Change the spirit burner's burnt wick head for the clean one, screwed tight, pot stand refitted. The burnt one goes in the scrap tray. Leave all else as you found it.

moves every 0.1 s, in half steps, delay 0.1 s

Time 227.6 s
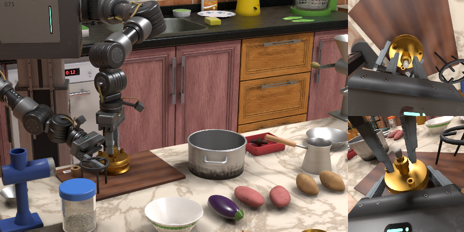C519 R456678661582533453450500413105e346624711 L454668662500600500486500401037e480577712

L499500502500378500500e500494500
Re500498500 L500498500500378500500
L499500502500382500500e502504501
L502502501500398500500e500496500
L499496497500422500500
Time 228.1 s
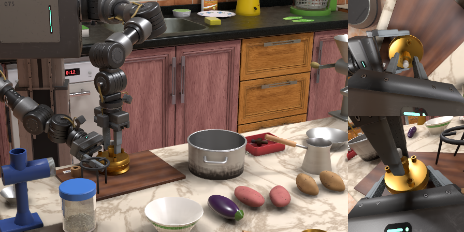C519 R456678661582532453450500413105e346623711 L454669662500600500583500445037e480577712

L500500500500454500500
L499502502
hold
L500500500500500500463
L500498500
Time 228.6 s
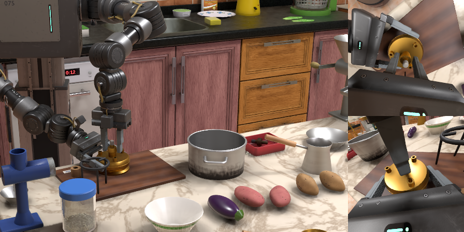C519 R456678661582532453450500413105e347623711 L454669662500600500595500470037e480577712

hold
hold
L500500500500504500500
L500500500500526500500
L500500500500552500500
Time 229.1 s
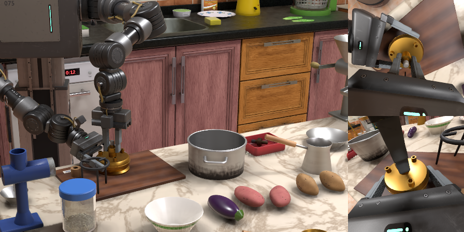C519 R456678661582532453450500413105e347623711 L454668662500600500595500468026e480577712

L500500500500580500500
L500500500500600500500
L500500500500610500500e492474497
L500500500500612500500
L500500500500612500500
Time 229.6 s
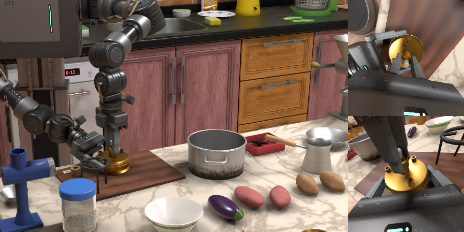C519 R456678661582533453450500413105e347623711 L454669662500600500546500411026e479572712

L500500500500614500500
L500500500500614500500e494488498
L500500500500612500500e500498500
L500500500500612500500
L500500500500612500500e500500500
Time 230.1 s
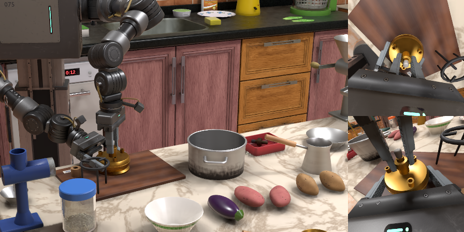C519 R456678661582533453450500413105e347623711 L454669662500600500454500411026e478570711

L500500500500614500500
L500500500500612500500e500502500
L500500500500612500500e500502500
L500500500500612500500e502502501
L500500500500614500500e500498500
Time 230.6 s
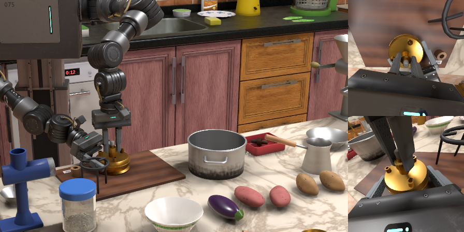C519 R456678661582533453450500413105e346624710 L454669662500600500401500487026e477570711

L500500500500614500500e500496500
L500500500500612500500e506502502
L502500501500612500500
L502500501500612500500e500502500
L500500500500612500500e502502501
